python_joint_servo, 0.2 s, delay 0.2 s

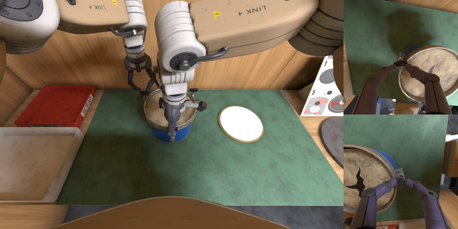R joints 113 -10 -106 89 -70 22 20, 337 -5 179, 0 0 -100, -99 17 0, 16, tips 0 -17 146, 0 16 146. L joints 115 -12 -145 51 -52 54 -99, 510 117 199, 0 0 -100, 18 -98 0, 17, tips 0 17 146, 0 -17 147. Torso joints 520. Base. Head 0 53. Camera 95 1 580, 59 0 -80, 0 -100 0
right.servo_j([1.981, -0.174, -1.855, 1.560, -1.215, 0.388, 0.348])
right.gripper.move(0.016)
right.move_thumb(0.000, -0.017, 0.146)
right.move_index(0.000, 0.016, 0.146)
left.servo_j([2.008, -0.211, -2.526, 0.884, -0.905, 0.945, -1.732])
left.gripper.move(0.017)
left.move_thumb(0.000, 0.017, 0.146)
left.move_index(0.000, -0.017, 0.147)
torso.move(0.520)
base.move(0.000, 0.000, 0.000)
head.move(0.002, 0.930)

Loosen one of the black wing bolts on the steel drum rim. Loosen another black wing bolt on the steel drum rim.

right.servo_j([1.983, -0.174, -1.854, 1.560, -1.216, 0.389, 0.347])
right.move_thumb(0.000, -0.016, 0.146)
left.servo_j([2.033, -0.212, -2.570, 0.926, -0.815, 0.962, -2.536])
head.move(0.004, 0.930)
